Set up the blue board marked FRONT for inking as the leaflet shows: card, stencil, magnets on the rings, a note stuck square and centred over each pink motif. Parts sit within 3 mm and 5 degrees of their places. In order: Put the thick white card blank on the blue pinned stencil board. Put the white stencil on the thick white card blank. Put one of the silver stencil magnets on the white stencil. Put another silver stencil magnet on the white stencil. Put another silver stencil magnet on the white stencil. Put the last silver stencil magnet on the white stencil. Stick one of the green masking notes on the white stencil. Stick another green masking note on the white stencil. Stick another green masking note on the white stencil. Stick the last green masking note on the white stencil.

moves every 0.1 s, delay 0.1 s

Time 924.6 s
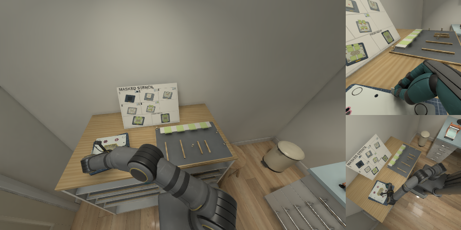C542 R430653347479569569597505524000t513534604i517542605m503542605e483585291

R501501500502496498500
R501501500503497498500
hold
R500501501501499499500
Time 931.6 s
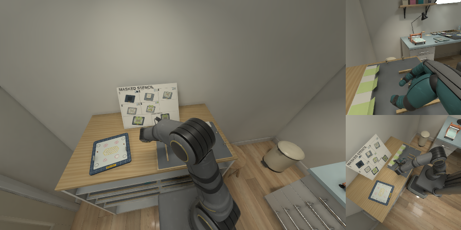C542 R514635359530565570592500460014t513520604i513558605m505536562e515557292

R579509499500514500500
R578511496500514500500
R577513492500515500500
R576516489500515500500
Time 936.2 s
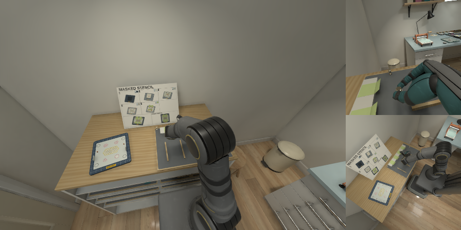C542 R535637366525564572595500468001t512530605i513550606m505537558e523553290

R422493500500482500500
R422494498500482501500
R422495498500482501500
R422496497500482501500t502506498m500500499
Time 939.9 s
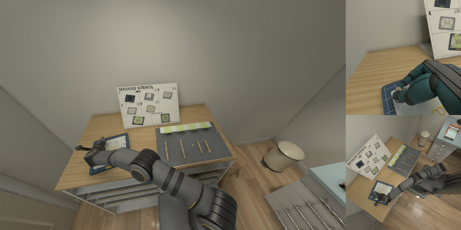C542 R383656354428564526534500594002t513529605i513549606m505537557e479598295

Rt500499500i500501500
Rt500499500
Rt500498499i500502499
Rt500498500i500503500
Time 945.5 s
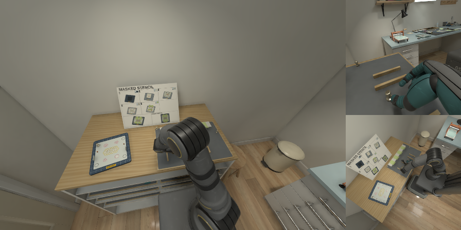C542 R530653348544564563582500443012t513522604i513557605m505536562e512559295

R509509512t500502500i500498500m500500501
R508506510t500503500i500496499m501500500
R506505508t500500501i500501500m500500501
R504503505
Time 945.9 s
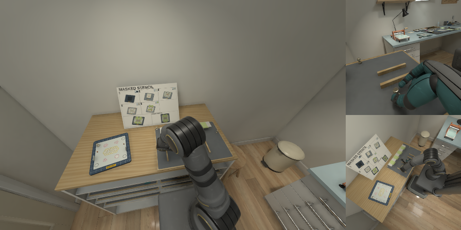C542 R533656351544564563582500443008t513524604i513553605m505536562e511562299

Rt500499500
hold
hold
Rt500505500i500496500
hold
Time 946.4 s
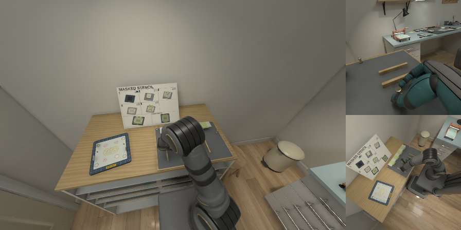C542 R534656352544564563582500443010t513523604i513555605m505536563e511563299

Ri500496500
Rt500505500i500495500
hold
Rt500501500i500499500
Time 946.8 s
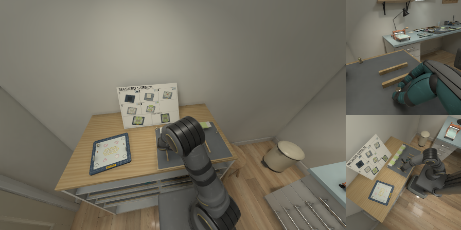C542 R534656352544564563582500443002t513528605i513550606m505536562e511563299

Rt500504498i501495498m500500498
Rm500500497
R501496501t500507498i501494498
R501488501m500500497
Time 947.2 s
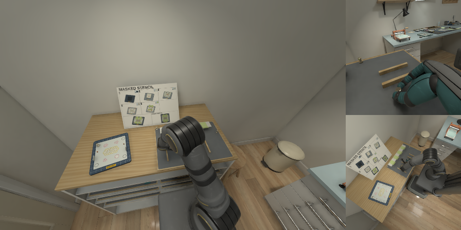C542 R534656352544564563582500443002t513529604i513549605m505536560e511563299

R494478501500497500500
R483470502500492500500t501506499m500500498
R466468504500484500500
R449471506500479500500
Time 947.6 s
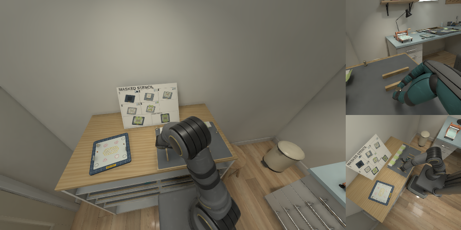C542 R528648353538564566586501450001t513529605i513549605m505537558e514558294

R437477508500476500500
R430482509500476499500
R428486510500476500500
R427490509500477500500
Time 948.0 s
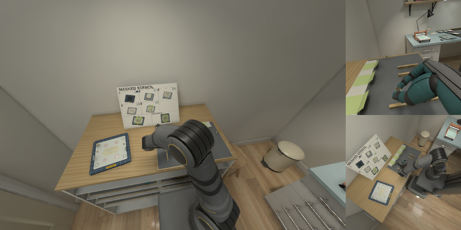C542 R508641356521564573596500472001t513529605i513549605m505536558e513557290

R427494510500478500500
R427497510500478500500
R427499510500478500500
R427501510500478501500
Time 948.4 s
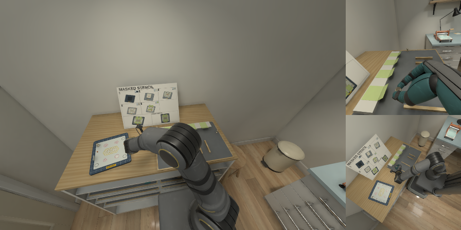C542 R482639359502565576600500498001t513529605i513549605m505536558e506560290

R427503510501479501500e474520503
R427506511501479501500e473522503
R428509511501478501500
R429512511500477500500
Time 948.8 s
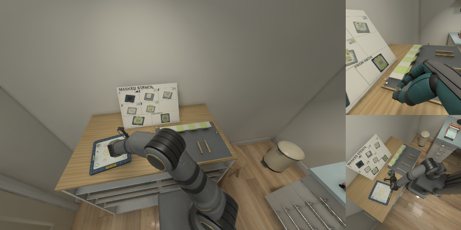C542 R456640362483564575597500523001t513529605i513549605m505536558e498566291

R430516511500476500500
R431519511500475500500
R438521510500475501500
R448522509500477501500
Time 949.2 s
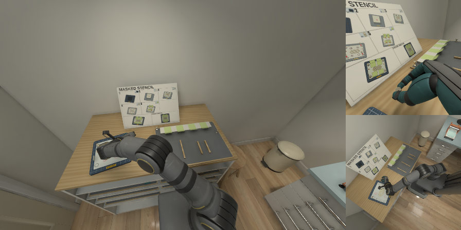C542 R428647366461565565586500551001t513529605i513549605m505536558e488579294

R464518507500482501500
R481511504
hold
hold
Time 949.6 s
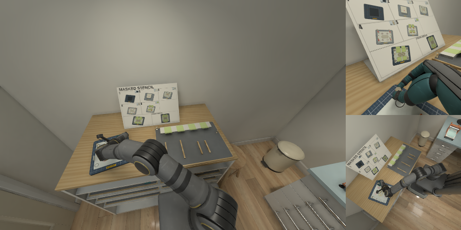C542 R418652367451565559577500564001t513529605i513549605m505536558e485584295

hold
R502506502
R502512502
R502514502
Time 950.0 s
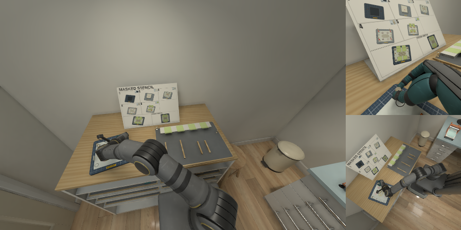C542 R418653367451565558577500564001t513529605i513549605m505536558e485585296

R501510501
R501505500
R501502500
hold
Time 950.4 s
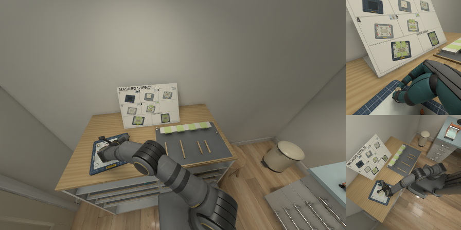C542 R419656367451565558577500564001t513529605i513549605m505536558e484587296

hold
Rt501505498i500496499m500500499
Rt500502500i500499500
R501500501t500499500i500501500m500500501
Rt500498500m500500501
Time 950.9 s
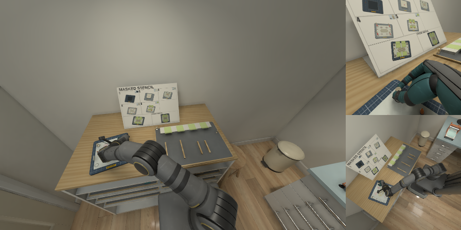C542 R419656367451565558577500564002t513529605i513550606m505537557e484587296

Rt500498500i500502500
Rt500497500i500502500
Rt500494500i500506500
Rt500493500i500506500m500500502
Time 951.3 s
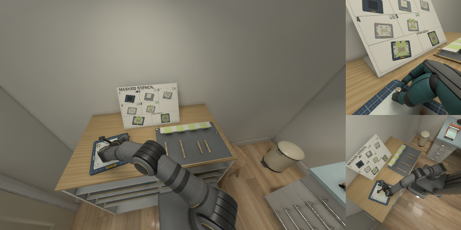C542 R419657367451565558577500564005t513527605i513552606m505537558e484587296

Rm500499503
Ri499503500
Rm500500502
hold
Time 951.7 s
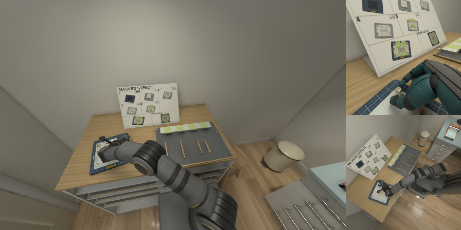C542 R419657367451565558577500564015t512520605i513558606m505536561e484587296

Rm500501501
hold
R501499500
hold
R501497500
R503493498
R506488495
R515477484
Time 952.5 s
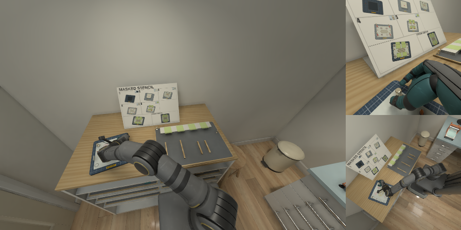C542 R419655367451565558577500564015t512520605i512559606m505537562e485586296

R522470475
R520474477
R512485487500500500500
hold
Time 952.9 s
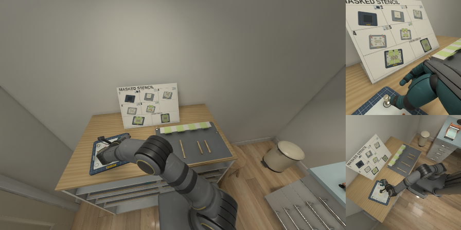C542 R425647360451564558576500564015t512520605i512559606m505537562e489576293

hold
hold
R517492501500506500500i500501500
R534485503500512500500
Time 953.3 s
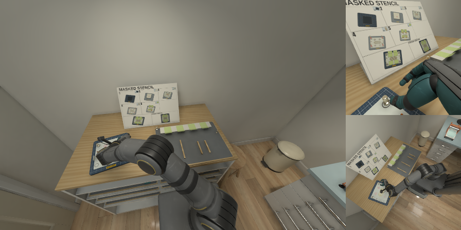C542 R425646360451564558577500564015t512520605i512559606m505537562e490574292

R555479505500518500500
R566478506500521500500e523475492
R574480507500521500500
R576483507500521500500
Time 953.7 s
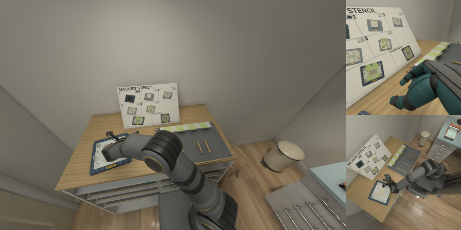C542 R446639361465564568589500545016t512520605i512560606m505537562e498565290

R578487508500520500500
R579490508500520500500
R580492508500519499500
R580494507499518499500
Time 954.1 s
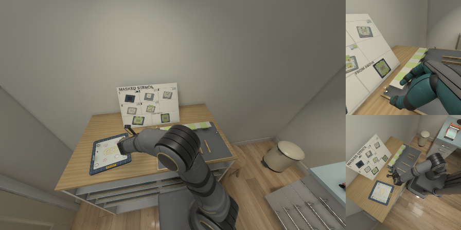C542 R470635364479564574596501527016t512520605i512560606m505537562e506559288

R580497508499518500500
R580499508499518500500
R579501508500518500500
R579502507500517499500
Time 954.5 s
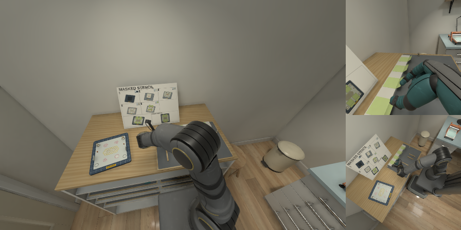C542 R497634367495564576600501506016t512520605i512560606m505537562e515555287

R578505507500517500500
R579506507500517500500
R578508507500518500500
R578510507500518499500
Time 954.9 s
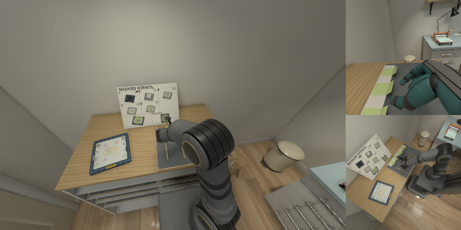C542 R525636369510564576599501486016t512520605i512560606m505537562e521553287

R577514507500519499500
R576516507500519500500
R575520506500520500500
R571522506500520500500e500517532
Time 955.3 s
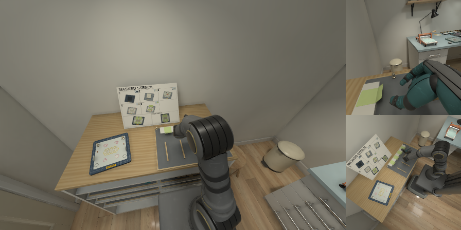C542 R555641371529564571592500462016t512520605i512560606m505537562e524555295

R562524505500519500500
R549521504500517500500
R531515502500511500500
R515507501
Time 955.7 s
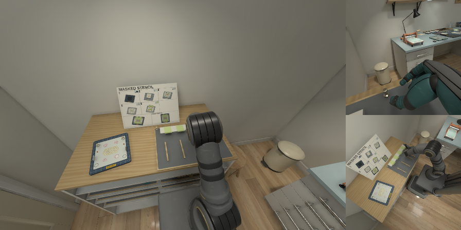C542 R572648372542564564583500445016t512520605i512560606m505537562e524561303

hold
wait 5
R499500500
hold
hold
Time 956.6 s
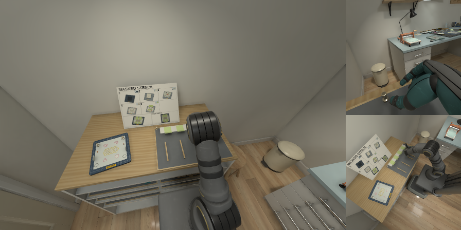C542 R575649373544564563582500443016t512520605i512560606m505537562e524562306

hold
hold
R505505505t500503500i500498500
R508510510t501507499i501494499m500500499
R511514514t500503500i500497500m500500501
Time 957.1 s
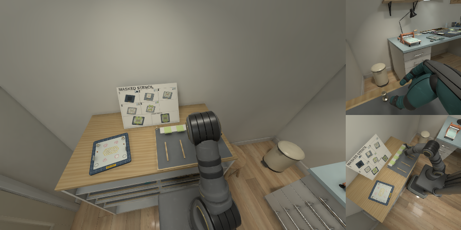C542 R575650373544564563582500443014t513521605i513559606m505537562e524564308

R511514515t500503499i500497499m500500501
R510512514t500504499i500496499m500500499
R509509512t500499500i500499500m499500500
R507507510500500500500
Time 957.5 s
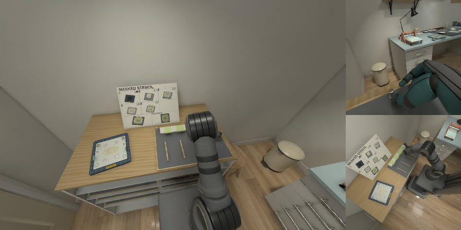C542 R578654378544564563582500443008t513525604i513555605m505537562e524567312

R506504508m500500501
R504503505
hold
hold
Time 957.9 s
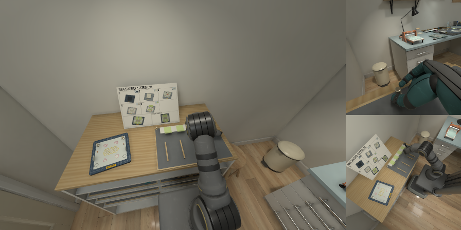C542 R580656381544564563582500443010t513523604i513555605m505536562e525570314

hold
Rt500503500i500498500
Rt500505500i500496500
Rt500505500i500496500
R501500500t500505500i500496500
Rt500505500i501495500
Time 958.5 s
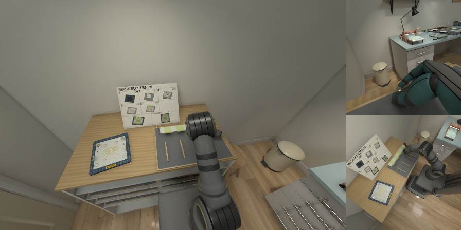C542 R580657381544564563582500443004t513528605i513552605m505537562e525570314

Rt500501500i501497500
Rt500503499i500496499m500500499
Rt500505498i500496498m500500497
R500499500t500507498i500494498
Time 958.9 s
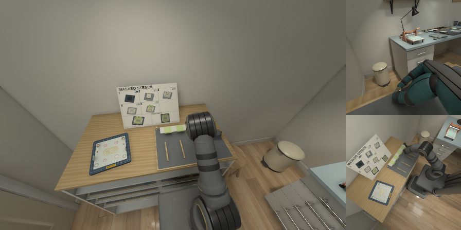C542 R580657381544564563582500443002t513529605i513550605m505537561e525570315

R500492500m500500497
R498483500500499500500i501495499m500500497
R487472501500494500500
R473467502500487500500
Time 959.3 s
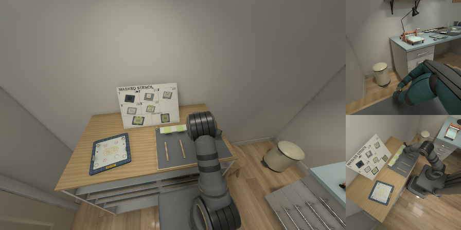C542 R580653381543564563582500443001t513530604i513550606m505537558e525569313

R454467502500480500500
R440471501500476500500
R430477499500475500500
R427481497500475500500
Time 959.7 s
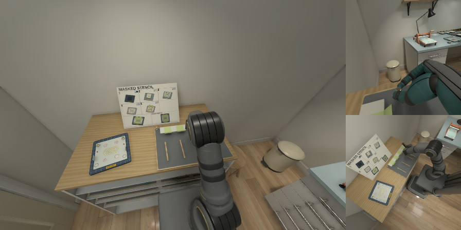C542 R560642381525564572595500467001t513530604i513550606m505537557e524558300

R426485494500477500500
R426487491500478500500
R426490489500480500500
R426491487500480500500
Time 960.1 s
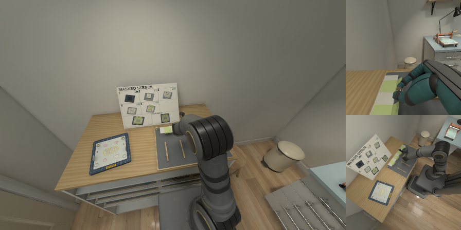C542 R537637379507564576600500491001t513530604i513550606m505537557e523554292

R426492484500481500500
R426493482500481500500
R426495480500482501500
R427496479500482501500
